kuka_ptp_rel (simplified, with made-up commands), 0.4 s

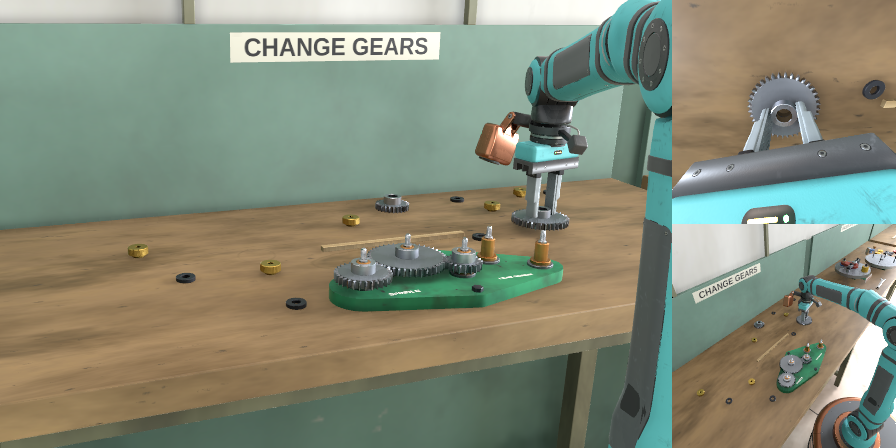R joints 31 0 104 0 76 -31, 570 -308 38, 0 0 -100, 0 100 0, 34. Base. Camera -344 660 408, 82 -49 -30, -51 -86 2

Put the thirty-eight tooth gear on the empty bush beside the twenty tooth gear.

PTP_REL {A1 -5.10, A2 -7.09, A3 3.11, A4 0.00, A5 4.11, A6 6.22}
GRIP(0.4)
